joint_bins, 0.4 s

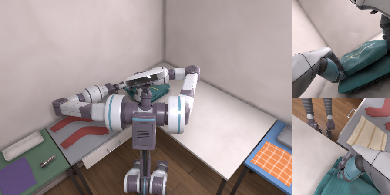R joints 120 18 -96 114 86 -85 -42, 555 70 61, 44 -40 -80, -60 54 -60, 2, tips 20 42 154, 30 65 155, 5 64 155. L joints 81 73 -68 118 55 -7 16, 709 220 66, 44 -39 -81, -60 54 -59, 2, tips 22 -46 154, 29 -68 156, 6 -67 156. Torso joints 369. Base. Camera -788 -133 1292, 74 10 -66, 9 -99 -5

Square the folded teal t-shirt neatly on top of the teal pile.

128 128 129 128 129 127 129 0 129 136 124 128 122 125 128 125 127 130 129 127 129 129 128 127 0 129 120 124 128 134 125 128 131 126 128 128 128 128
